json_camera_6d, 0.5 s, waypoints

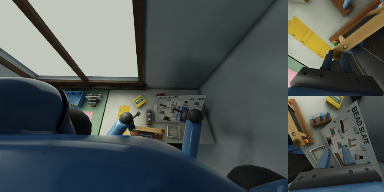R 231 126 710, -13 11 99, 26 -95 14, 38. L -102 244 760, 0 50 86, 54 72 -42, 25. Base. Camera 966, 0 -50 -86
{"right": {"position": [0.231, 0.126, 0.710], "rotation": [-0.955, -0.280, -0.096, 0.265, -0.954, 0.141], "gripper": 0.038}, "left": {"position": [-0.102, 0.244, 0.760], "rotation": [0.839, -0.471, 0.272, 0.544, 0.724, -0.425], "gripper": 0.025}, "base": [0.000, 0.000, 0.000]}

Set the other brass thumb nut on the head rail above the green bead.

{"right": {"position": [0.216, 0.140, 0.714], "rotation": [-0.925, 0.332, -0.185, -0.356, -0.927, 0.115], "gripper": 0.038}, "left": {"position": [-0.102, 0.245, 0.762], "rotation": [0.839, -0.471, 0.271, 0.544, 0.725, -0.424], "gripper": 0.017}, "base": [0.000, 0.000, 0.000]}
